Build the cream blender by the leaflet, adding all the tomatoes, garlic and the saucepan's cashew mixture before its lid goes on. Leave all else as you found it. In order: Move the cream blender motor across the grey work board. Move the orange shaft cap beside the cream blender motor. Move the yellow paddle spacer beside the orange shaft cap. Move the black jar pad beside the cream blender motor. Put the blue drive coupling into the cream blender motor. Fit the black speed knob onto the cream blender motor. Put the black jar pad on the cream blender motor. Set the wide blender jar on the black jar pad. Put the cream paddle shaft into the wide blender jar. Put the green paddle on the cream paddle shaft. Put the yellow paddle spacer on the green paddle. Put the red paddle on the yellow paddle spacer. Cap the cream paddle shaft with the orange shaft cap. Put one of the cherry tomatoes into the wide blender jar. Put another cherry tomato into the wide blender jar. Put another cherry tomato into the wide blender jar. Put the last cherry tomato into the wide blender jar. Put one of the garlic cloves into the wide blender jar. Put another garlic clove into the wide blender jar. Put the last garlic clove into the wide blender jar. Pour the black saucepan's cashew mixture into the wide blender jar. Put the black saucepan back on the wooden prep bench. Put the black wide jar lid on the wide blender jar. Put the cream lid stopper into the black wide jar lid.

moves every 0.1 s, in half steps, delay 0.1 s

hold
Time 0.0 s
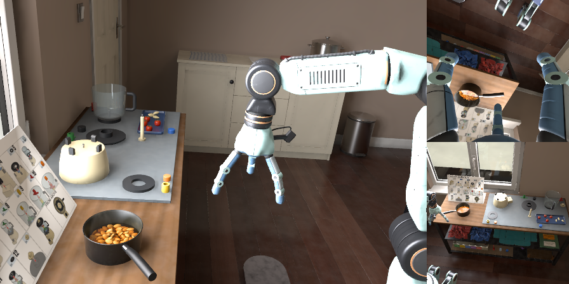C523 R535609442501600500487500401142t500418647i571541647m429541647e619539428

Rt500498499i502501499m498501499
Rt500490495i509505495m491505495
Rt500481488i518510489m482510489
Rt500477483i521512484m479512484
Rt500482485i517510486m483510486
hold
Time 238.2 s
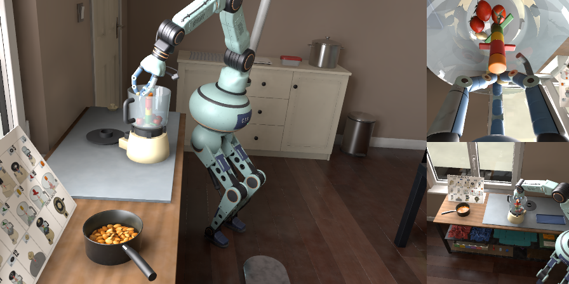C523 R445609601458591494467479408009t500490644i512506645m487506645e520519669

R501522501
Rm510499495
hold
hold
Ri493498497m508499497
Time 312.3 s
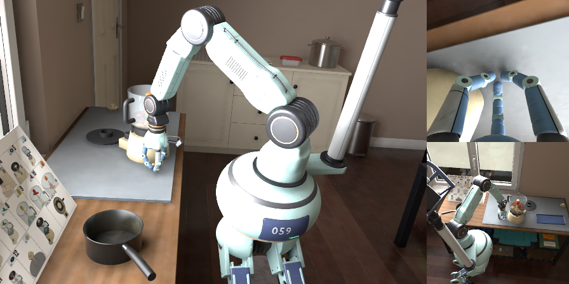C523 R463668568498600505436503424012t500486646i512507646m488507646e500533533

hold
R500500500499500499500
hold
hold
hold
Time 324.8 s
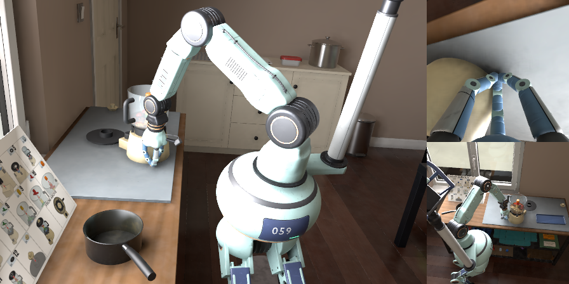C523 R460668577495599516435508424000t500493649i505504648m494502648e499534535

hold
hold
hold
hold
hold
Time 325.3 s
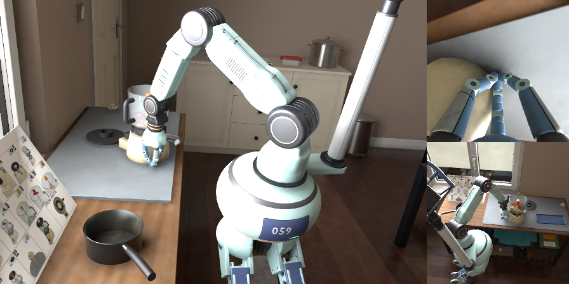C523 R460668577495599516435508424000t500493649i505504648m494502648e499534535

hold
hold
hold
hold
hold
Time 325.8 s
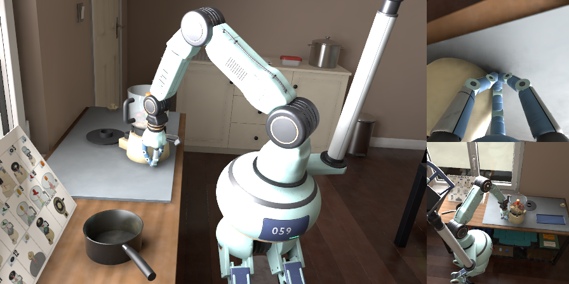C523 R460668577495599516435508424000t500493649i505504648m494502648e499534535

hold
hold
hold
hold
hold
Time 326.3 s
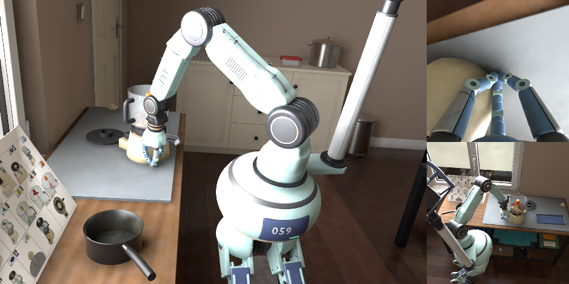C523 R460668577495599516435508424000t500493649i505504648m494502648e499534535

hold
Rt500510495i490494494m511495493
Rt500499497i501500498m501501497
Rt500494498i506503499m495504498
Rt500493498i507503499m494505499
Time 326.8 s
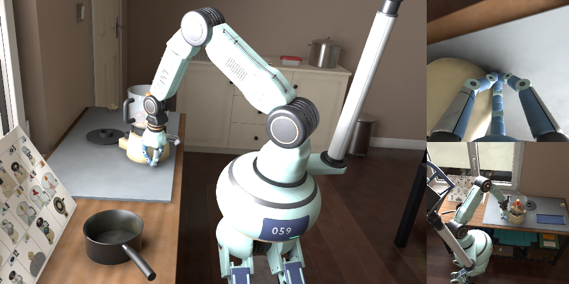C523 R460668577495599515435508424000t500493648i505504648m494502648e499534535

R500506500t500494499i507504500m493505500
Rt500496499i506503500m494504500
Rt500499500i506503501m497502500
Rt500501500i506503502m499500500
Rm500499501
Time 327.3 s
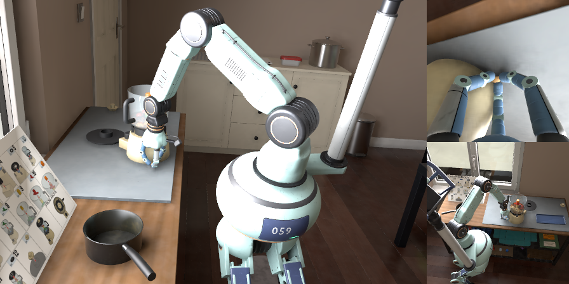C523 R460669577495599515435508424012t500485646i510506644m487508646e499535535

Ri505503503
hold
Ri506503504
Rm500499500
Ri506504504m500498500
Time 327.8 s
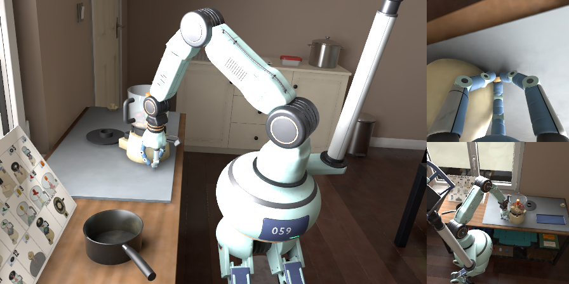C523 R460669577495599515435508424011t500487646i511506645m488508647e499535535

hold
Ri506504504
Rm501499500
Ri507504504
Ri507505504
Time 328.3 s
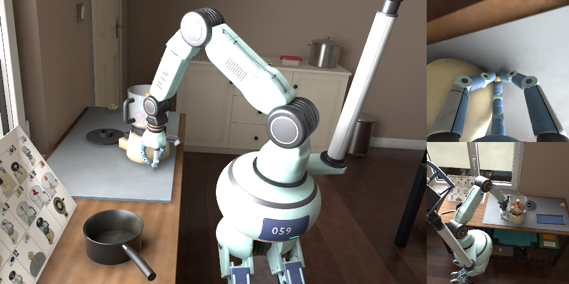C523 R460668577495599515435508424010t500487646i511506646m488507647e499535535

hold
hold
hold
Ri508505505
hold
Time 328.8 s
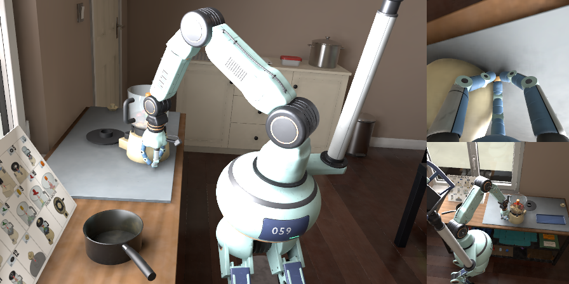C523 R460668577495599515435508424010t500486646i511506646m489506647e499535535

hold
hold
Ri509506504
hold
hold
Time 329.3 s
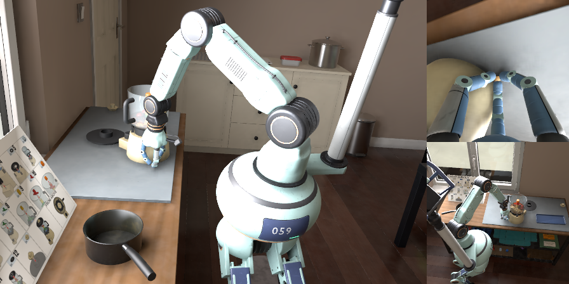C523 R460668577495599515435508424010t500486646i511506647m489506647e499535535

hold
hold
Ri510507504
hold
hold
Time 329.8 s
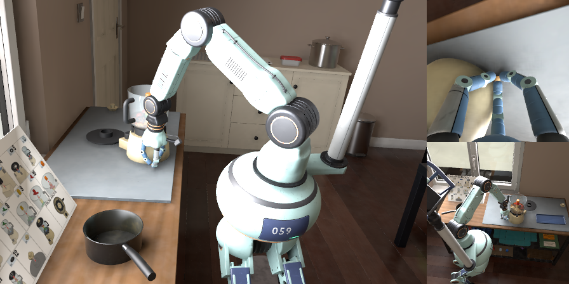C523 R460668577495599515435508424010t500486646i511506647m489506647e499535535

Ri510507504m499501500
hold
hold
Ri510507504
hold
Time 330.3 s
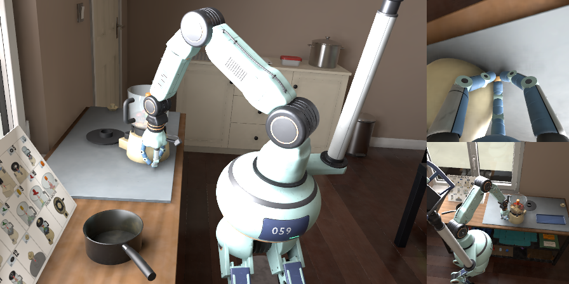C523 R460668577495599515435508424010t500486646i511506646m489507647e499535535

Ri511508504
Rm499500500
hold
hold
hold
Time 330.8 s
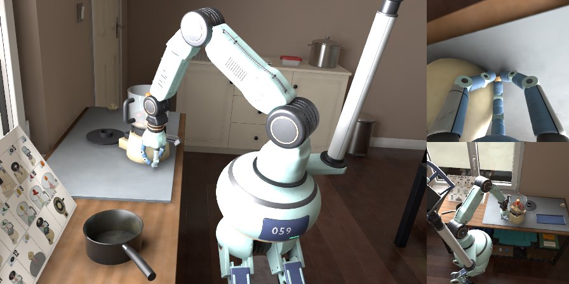C523 R460668577495599515435508424011t500486646i512507646m489507646e499535535

hold
hold
hold
Rm499499500
hold
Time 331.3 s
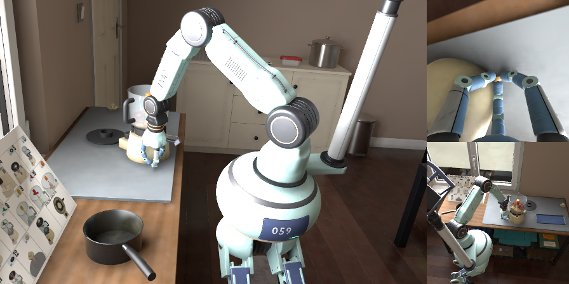C523 R460668577495599515435508424011t500486646i512507646m489507646e499535535

hold
Ri510507505
hold
hold
Rm498500501
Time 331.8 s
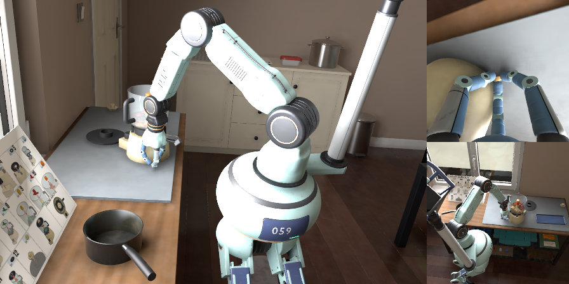C523 R460668577495599515435508424011t500486646i512507646m489507646e499535535

hold
R501506499i505503503m500499500
R504506493496500499500t500503499i497498499m505497498
R505504486493500499500t500506497i492495496m509495495
R506504481493502499500t500508497i491494495m511494494
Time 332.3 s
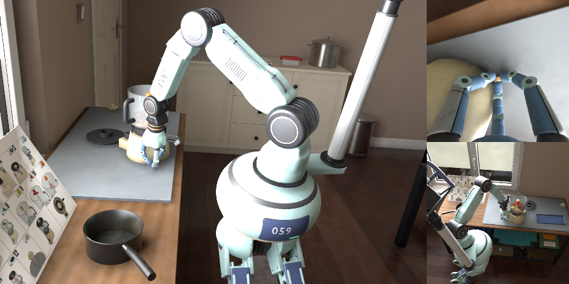C523 R461668577495599514435508424009t500487646i510506646m489506646e499535535

R506500479491502497500t500507497
R508500477491500497500
R506500479491500497500t500496503i504503503m496503503
R508500480493500496500
R506500481493500496500t500497502
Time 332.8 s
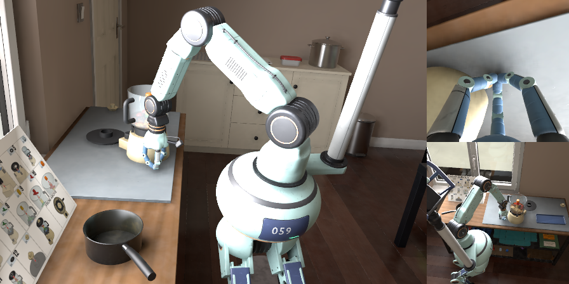C523 R463669571497600507435503424000t500491645i507503644m493503644e499534534

R506502481491500497500
R505502486t500499500i502501501
R504500493496500499500t500499500
R503498497i502501501
R500494500i501501500
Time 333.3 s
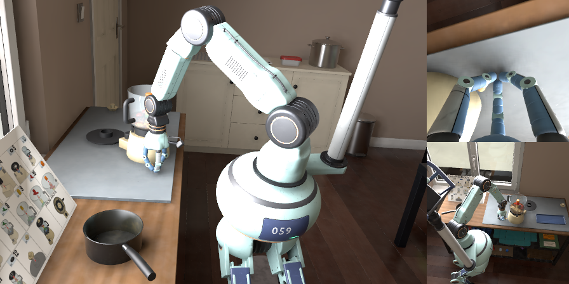C523 R464668567499600502435501424007t500488647i510506647m490506647e500533534

R500488500
R500484500
R500482500
R500486500
R500490500
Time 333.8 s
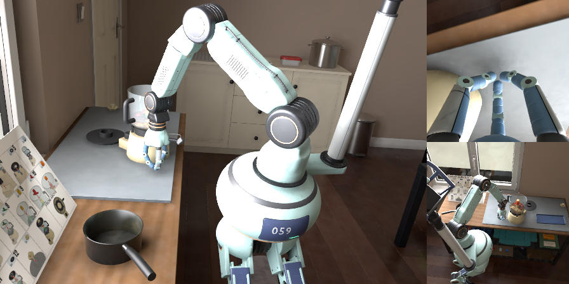C523 R464665567500600501435501424008t500488647i511506647m490506647e501531533

hold
hold
hold
hold
hold
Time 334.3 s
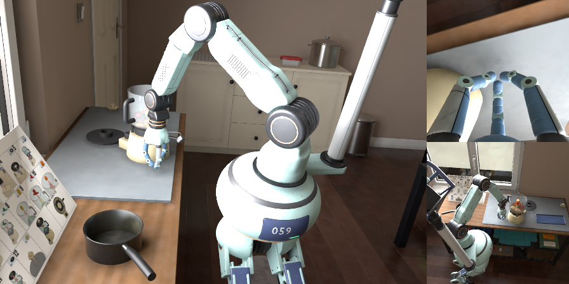C523 R464664567500600501435501424008t500488647i511506647m490506647e502530533

hold
hold
hold
hold
hold
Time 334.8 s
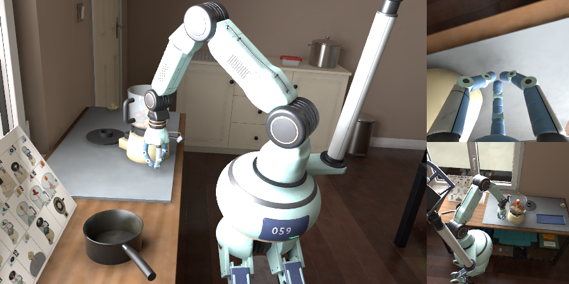C523 R464664567500600501435501424008t500488647i511506647m490506647e502530533

hold
hold
hold
hold
hold
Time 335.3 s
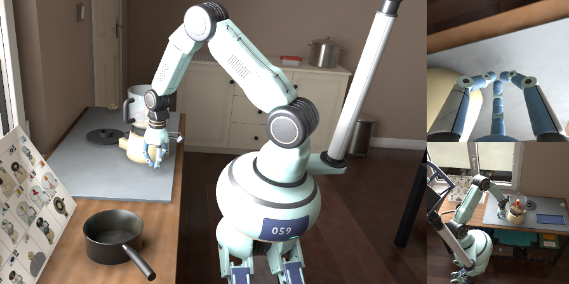C523 R464664567500600501435501424008t500488647i511506647m490506647e502530533

hold
hold
hold
hold
hold
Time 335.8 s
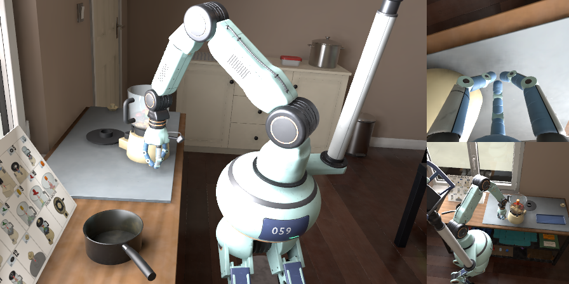C523 R464664567500600501435501424008t500488647i511506647m490506647e502530533

hold
Rt500498501i501501501m498501501
Rt500485505i513508505m486508505
Rt500463507i531518507m467519506
Rt500450504i550528502m450529502
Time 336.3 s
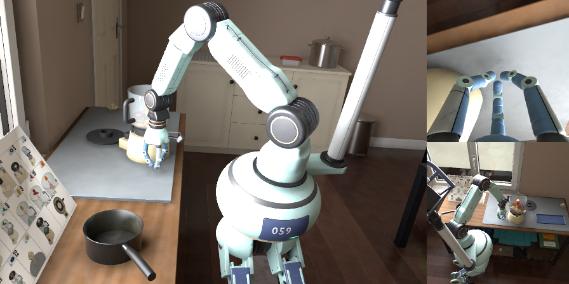C523 R464664567500600501435501424015t500484648i513508648m487507648e502530533

Rt500452497i548527496m453528496
Rt500468495m469518494
Rt500480494i517510494m484510494
Rt500489496m493504497
Rt500493497
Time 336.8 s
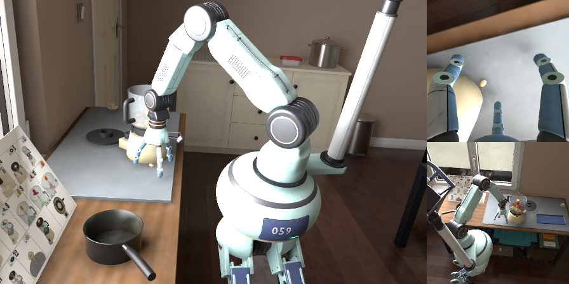C523 R464664567500600501435501424140t500423649i568539648m432539648e502530533

hold
hold
Rt500501500
hold
hold
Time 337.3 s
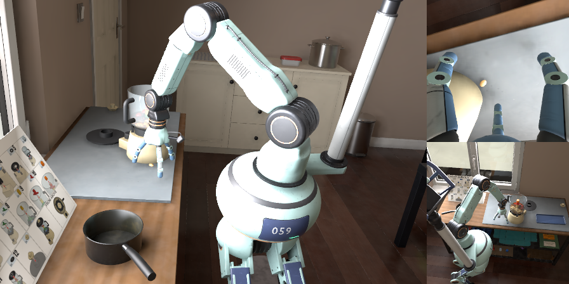C523 R464664567500600501435501424142t500416646i571541647m429541647e502530533

hold
hold
hold
hold
hold
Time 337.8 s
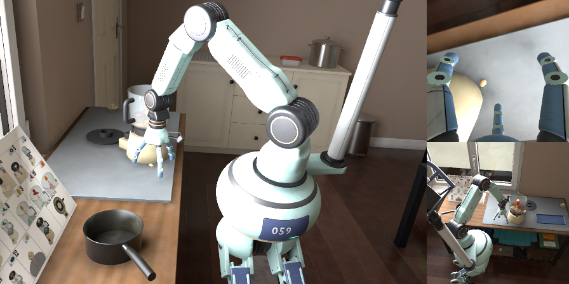C523 R464664567500600501435501424142t500418646i571541647m429541647e502530533

hold
hold
hold
hold
hold
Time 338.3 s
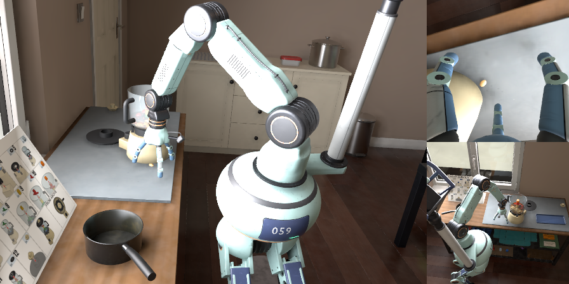C523 R464664567500600501435501424142t500418646i571541647m429541647e502530533

hold
hold
hold
hold
hold
